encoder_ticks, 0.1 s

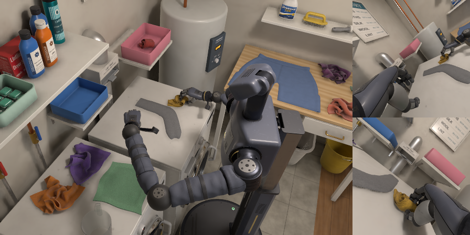R joints -45 21 42 108 100 -16 -61, 325 -556 874, 59 -16 -79, 76 -21 61, 20, tips 16 32 123, 21 65 125, 4 67 125, -12 63 122, -28 66 109. L joints 79 21 -79 87 107 -38 -31, 540 -123 1092, 6 -43 -90, -12 89 -44, 41, tips 15 -19 124, 21 -75 126, 4 -75 126, -13 -75 122, -28 -78 110. Torso joints 746. Base. Camera 334 937 2224, 1 -70 -71, -100 -8 6
1538,2289,2526,3276,3190,1870,1350,20,16,32,123,21,65,125,4,67,125,-12,63,122,-28,66,109,2951,2288,1147,3036,3265,1616,1697,41,15,-19,124,21,-75,126,4,-75,126,-13,-75,122,-28,-78,110,746,0,0,2048

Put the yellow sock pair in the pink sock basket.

1553,2274,2534,3272,3204,1855,1324,16,16,34,123,21,64,124,4,65,124,-12,62,122,-28,65,109,2951,2288,1147,3035,3265,1616,1697,41,15,-18,124,21,-75,126,4,-75,125,-13,-75,122,-28,-77,109,746,0,0,2048
